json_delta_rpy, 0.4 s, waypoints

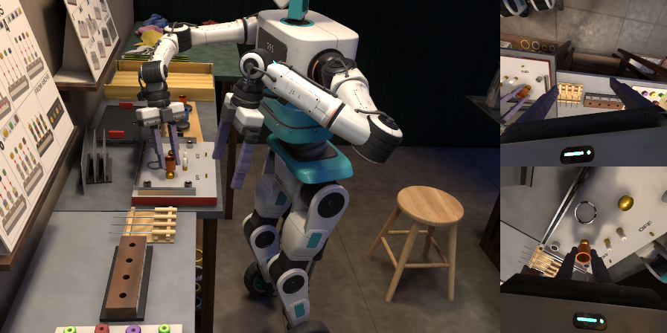R 473 79 85, -7 33 -94, -97 -23 -1, 34. L 397 350 212, 21 0 -98, 0 100 0, 128. Base. Camera 746 1279 806, -35 -79 -51, -93 37 7

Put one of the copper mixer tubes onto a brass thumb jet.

{"right": {"position": {"x": 0.1, "y": -1.6, "z": -20.7}, "rotation": {"roll": 0.4, "pitch": 0.2, "yaw": -0.5}, "grip": 0.19}, "left": {"position": {"x": -0.1, "y": 0.0, "z": 0.0}}}
